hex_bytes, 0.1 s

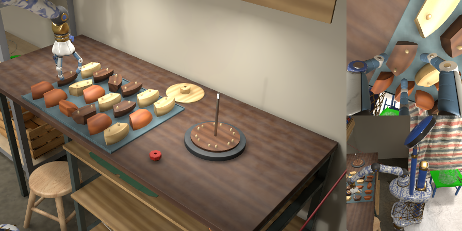R -447 848 1648, 0 100 0, 77 0 -64, 79, tips 0 -48 147, 41 24 147, -41 24 147. Base. Camera 918, 1 54 84, 100 -1 0

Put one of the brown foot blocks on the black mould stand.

7FB80684E80080080070F800800800800800800800800800800800800
